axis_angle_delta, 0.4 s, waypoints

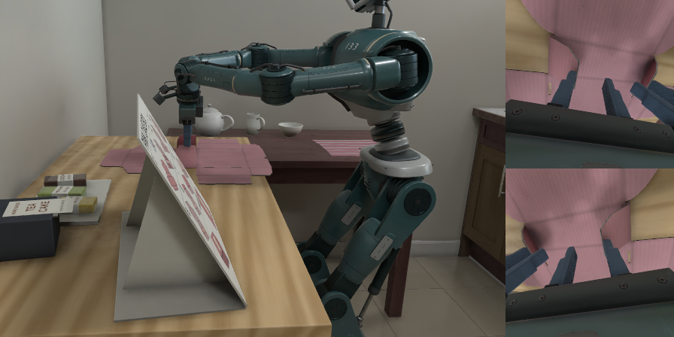R 577 -127 77, 2 23 -97, 0 -97 -23, 42. L 579 -17 77, 1 -24 -97, -1 -97 24, 42. Base. Camera 552 1415 405, -12 -95 -28, -99 11 3

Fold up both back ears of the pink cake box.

right position: 0.1 0.9 -5.0; rotation: 0.99 0.11 -0.01 6.6; gripper: 4.4
left position: 0.1 -0.8 -5.1; rotation: -0.99 0.13 0.01 6.4; gripper: 4.4
base: 0.0 0.0 0.0
